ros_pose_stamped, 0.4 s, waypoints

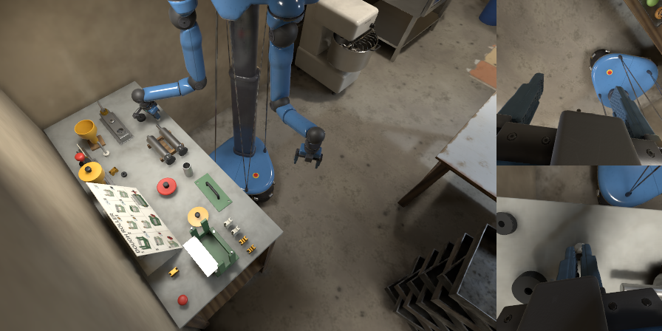R 173 -467 35, -23 8 -97, 31 95 0, 9. L 351 441 175, 0 0 -100, 0 -100 0, 94. Base. Camera 1135 342 1380, -50 -12 -86, -26 97 1
right_pose: {position: {x: 0.1733, y: -0.4668, z: 0.0351}, orientation: {x: -0.154, y: -0.980, z: -0.020, w: 0.122}}
right_gripper: {position: 0.0095}
left_pose: {position: {x: 0.3510, y: 0.4409, z: 0.1745}, orientation: {x: -1.000, y: 0.000, z: 0.000, w: 0.000}}
left_gripper: {position: 0.0940}
base: {forward: 0.0000, left: 0.0000, turn_left: 0.000}

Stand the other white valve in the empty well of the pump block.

right_pose: {position: {x: 0.2225, y: -0.5055, z: 0.0977}, orientation: {x: -0.104, y: -0.987, z: -0.015, w: 0.124}}
right_gripper: {position: 0.0002}
